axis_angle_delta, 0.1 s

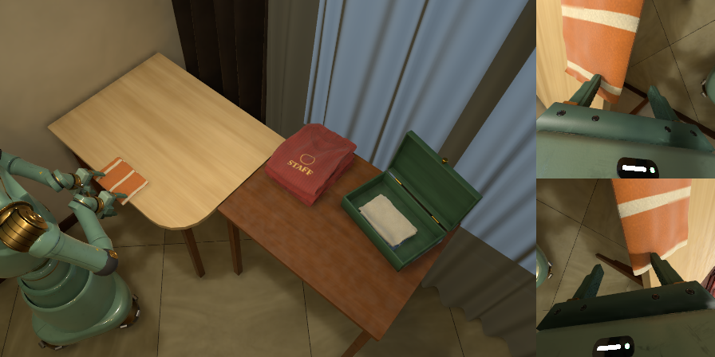R 372 -70 -12, 60 0 -80, 80 -1 60, 82. L 377 87 -10, 60 0 -80, -80 0 -60, 82. Base. Camera 97 -1120 1615, 41 34 -84, 66 -75 2

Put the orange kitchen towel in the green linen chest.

right position: 1.4 0.0 0.3; rotation: -0.01 -1.00 0.00 7.3; gripper: 6.9
left position: 1.4 0.0 0.2; rotation: -0.02 -1.00 0.07 7.7; gripper: 6.9
base: 0.0 0.0 0.0
